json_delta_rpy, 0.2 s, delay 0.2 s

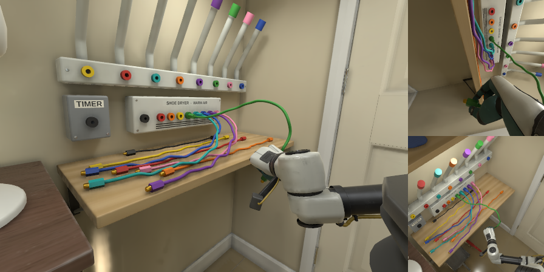R 290 -508 754, -9 -76 -65, 80 -44 41, 3, tips 15 34 124, 16 59 125, 6 45 63, -10 42 56, -22 42 51. Base. Camera 239 68 979, 40 -89 -20, -91 -41 3

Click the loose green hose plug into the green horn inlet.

{"arm": {"position": {"x": 10.3, "y": -12.9, "z": 31.2}, "rotation": {"roll": 0.4, "pitch": -6.5, "yaw": -4.1}, "grip": 0.00}}
